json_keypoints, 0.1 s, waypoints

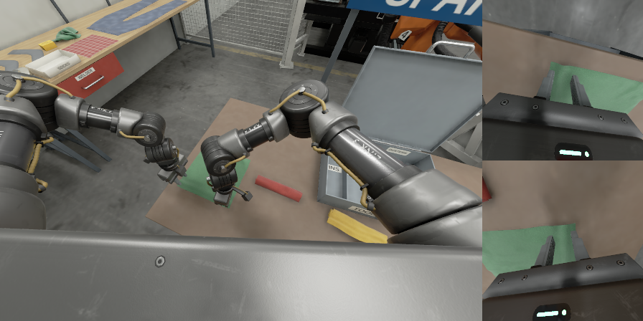R 336 64 858, 0 0 -100, -97 22 0, 32. L 416 269 856, 0 0 -100, 93 -36 0, 32. Base. Head 2 58. Camera 119 3 1493, 53 2 -85, 4 -100 0
{"right": {"points": [336.1, 64.5, 977.9, 361.9, 58.7, 857.9, 310.8, 70.3, 857.8]}, "left": {"points": [415.7, 269.3, 976.3, 440.3, 260.0, 856.3, 391.6, 279.0, 856.2]}, "base": [0.0, 0.0, 0.000], "head": [0.036, 1.013]}

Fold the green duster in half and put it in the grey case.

{"right": {"points": [345.0, 62.6, 979.3, 371.4, 62.6, 859.4, 319.0, 62.4, 859.3]}, "left": {"points": [423.1, 264.9, 977.2, 448.0, 255.9, 857.2, 399.2, 274.6, 857.1]}, "base": [0.1, 0.0, 0.001], "head": [0.038, 1.013]}
